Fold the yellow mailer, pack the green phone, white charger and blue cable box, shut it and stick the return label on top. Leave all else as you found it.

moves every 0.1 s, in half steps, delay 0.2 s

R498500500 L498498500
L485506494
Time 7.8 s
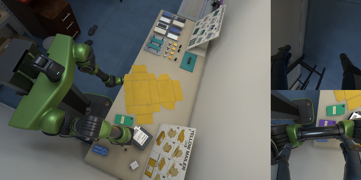C569 R451688262500600500598500481126t500425646i512574647m488574647e499712253 L557845399547588507413545521126t500575645i512426647m488426647e461801382

L464518484498502500500
L435532470498504502500
L410542459498506502500
L393544453496506502500
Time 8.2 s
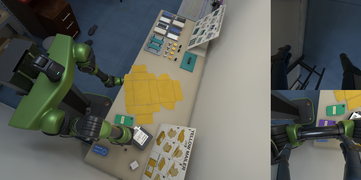C569 R452688262500600500598500481126t500425646i512574647m488574647e499712253 L554847398547588507413545521126t500575645i512426647m488426647e459802382

L383544452496506502500
L378538455496506502500
L374532457496506502500
L372524463496506504500
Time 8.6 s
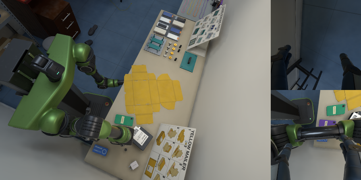C569 R451688262500600500598500481126t500425646i512574647m488574647e499712253 L536855390546588503414545523126t500575645i512426647m488426647e442806379

L371516465496506504500
L371510467496508504500
L369504468496508504500
L378498473496506504500
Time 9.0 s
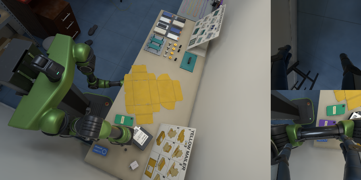C569 R451688262500600500598500481126t500425646i512574647m488574647e499712253 L514859383545589500414544525126t500575645i512426647m488426647e420807378

L393492481496504502500
L425492487
L459496493498502502500
L486498498
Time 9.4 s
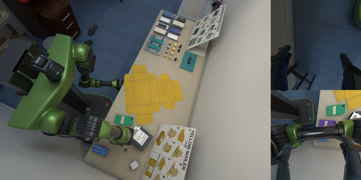C569 R451688262500600500598500481126t500425646i512574647m488574647e499712253 L493858378544590496414543527126t500575645i512426647m488426647e400803380

hold
hold
hold
B499503499
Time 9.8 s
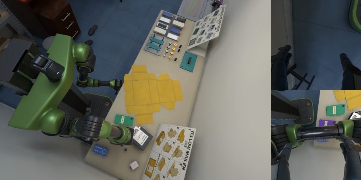C569 R452688262500600500598500481126t500425646i512574647m488574647e499712253 L490858378543590495414543528126t500575645i512426647m488426647e395801380

B497509497
B493519494
B489529491
B486539487
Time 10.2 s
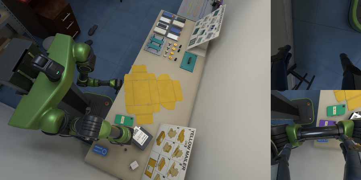C569 R451688264500600500598500480126t500425646i512574647m488574647e499712254 L490858380543590495414543528126t500575645i512426647m488426647e395801382

B483546485
B481553482
L500500500 B479559481
R498498502 B478564479
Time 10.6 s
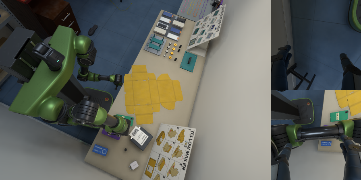C569 R446688280500600500597500477126t500425646i512574647m488574647e494712267 L489858394543590494415543531126t500575645i512426647m488426647e394801397

B476567478
B476568478
B476568478
B477566478
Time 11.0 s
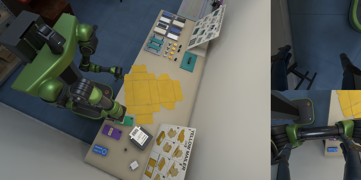C569 R439688305500600500596500471126t500425646i512574647m488574647e486712288 L489858416542590491417543536126t500575645i512426647m488426647e395801424

B478564479
B479559481
B481553483
B483545485
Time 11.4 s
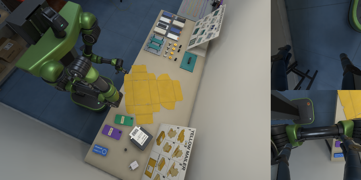C569 R434688331500600500594500465126t500425646i512574647m488574647e480712311 L491858438542590488420543541126t500575645i512426647m488426647e397801453

B486538487
B490529490
B493519494
B497509497
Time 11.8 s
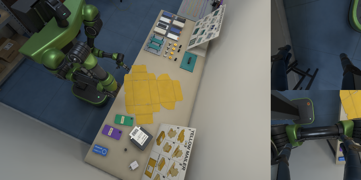C569 R431688347500600500592500462126t500425646i512574647m488574647e476712328 L492858452541590487421543544126t500575645i512426647m488426647e400801473

hold
hold
hold
hold
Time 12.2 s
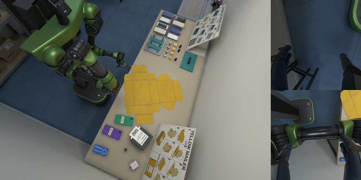C569 R430688352500600500592500460126t500425646i512574647m488574647e475712332 L493858456541590486422543545126t500575645i512426647m488426647e401801479

hold
hold
hold
hold
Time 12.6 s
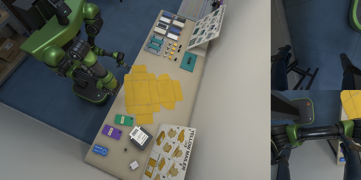C569 R430688351500600500592500460126t500425646i512574647m488574647e475712332 L493858456541590486422543545126t500575645i512426647m488426647e401801478

R498496502 L500496500
R498490502e500492500 L500490500e500492500
R498482502e500484500 L500482500e500482500
R498472500e500474500 L498472500e500472500
R498464500e500466500 L498464502e500464500
R498456500e500458500 L498456502e500456500
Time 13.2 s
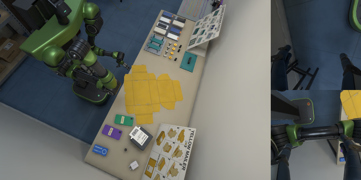C569 R430687351500600500592500460126t500425646i512574647m488574647e475710332 L493857456541590486422543545126t500575645i512426647m488426647e401800478

R498448502e500450500 L500448502e500450500
R498440502e500442500 L500440500e502448500
R498436502e500438500 L500436500e502448500
R498440502e500442500 L498440500e502448500
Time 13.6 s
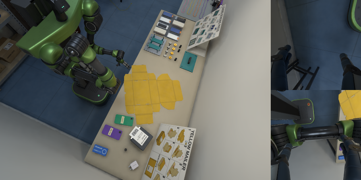C569 R430679351500600500592500460126t500425646i512574647m488574647e475703332 L493850456541590486422543545126t500575645i512426647m488426647e400793478

R496444502e500444500 L498442500e500448500
R498446500e500448500 L498446500e500448500
R498446500e500448500 L500446500e502448500
R498446500e500448500 L500448500e502448500
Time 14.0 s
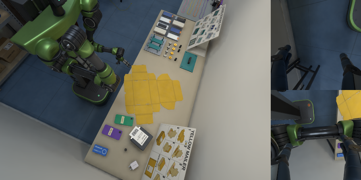C569 R430669351500600500592500460126t500425646i512574647m488574647e475693332 L493839456541590486422543545126t500575645i512426647m488426647e401784478

R498450502e500450500 L500448500e502448500
R498448502e500450500 L498448500e500448500
R498450502e500452500 L498448502e500448500
R498446502e500448500 L498446502e500448500
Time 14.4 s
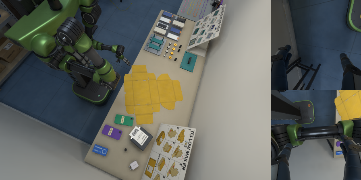C569 R430660351500600500592500460126t500425646i512574647m488574647e475684332 L493830456541590486422543545126t500575645i512426647m488426647e401775478

R496448502e500450500 L500448502e502448500
R496448500e500450500 L500448500e502448500
R498446500e500448500 L500446500e502448500
R498446500e500448500 L498446500e502448500
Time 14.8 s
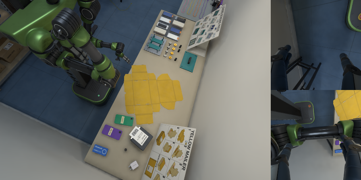C569 R430652351500600500592500460126t500425646i512574647m488574647e475675332 L493822456541590486422543545126t500575645i512426647m488426647e400766478

R498448502e500450500 L498448500e500448500
R498446502e500448500 L498446500e500448500
R498448502e500450500 L500448500e502448500
R498444502e500448500 L500444502e502448500
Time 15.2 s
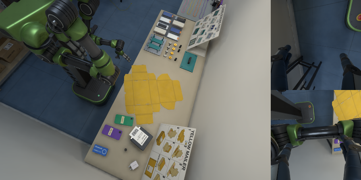C569 R430642351500600500592500460126t500425646i512574647m488574647e475666332 L493812456541590486422543545126t500575645i512426647m488426647e401757478

R498448502e500450500 L500448502e502448500
R498446502e500448500 L498446502e500448500
R496450500e500452500 L498450500e500448500
R496450500e500450500 L498448500e500448500
